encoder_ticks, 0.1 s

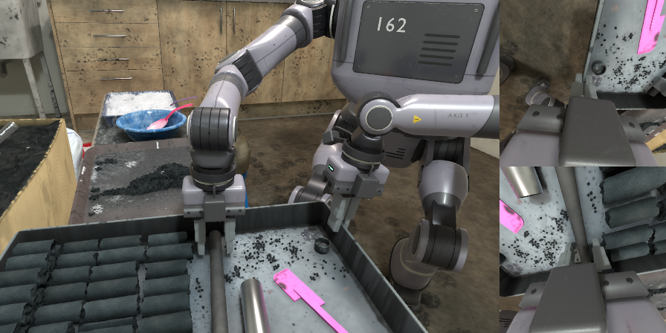R joints 65 16 -61 47 59 -88 -9, 583 -213 28, -1 0 -100, 56 -83 0, 36. L joints 71 6 -89 81 67 -78 116, 439 -39 45, 10 -12 -99, 63 -76 16, 5. Torso joints 74. Camera 967 38 402, -80 -40 -44, -46 89 3
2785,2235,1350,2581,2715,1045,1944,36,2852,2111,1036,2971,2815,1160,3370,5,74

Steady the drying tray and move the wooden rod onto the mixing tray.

2781,2231,1349,2570,2713,1054,1940,36,2853,2108,1036,2966,2818,1156,3365,0,74
